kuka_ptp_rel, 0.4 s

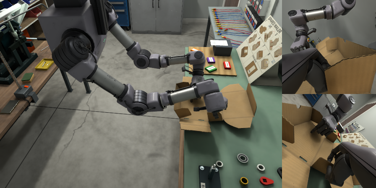R joints 36 -4 76 33 -87 -77, 639 -130 898, 29 2 -96, 18 98 7, 0, tips 14 37 108, 21 49 110, 5 43 67, -11 40 58, -27 37 54. L joints 34 -10 66 48 -97 -77, 543 13 853, -8 -32 -95, 3 95 -32, 0, tips 21 -44 81, 21 -50 126, 5 -44 74, -11 -40 66, -27 -38 60. Torso joints 468. Base. Camera 367 -829 1660, -10 73 -67, 99 9 -5

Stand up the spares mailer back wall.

R: PTP_REL {A1 -8.05, A2 -1.57, A3 12.59, A4 -2.18, A5 -1.21, A6 -0.74}
R: SET_thumb({thumb_x 0.3, thumb_y 1.0, thumb_z -0.9})
R: SET_index({index_x 0.0, index_y -0.7, index_z -0.9})
R: SET_middle({middle_x 0.0, middle_y 1.1, middle_z -2.5})
R: SET_ring({ring_x -0.1, ring_y 0.9, ring_z -1.3})
R: SET_little({little_x -0.1, little_y 0.9, little_z -1.0})
L: PTP_REL {A1 -0.13, A2 0.04, A3 0.19, A4 0.01, A5 -0.09, A6 0.04}
L: SET_index({index_x 0.0, index_y 1.2, index_z -0.9})
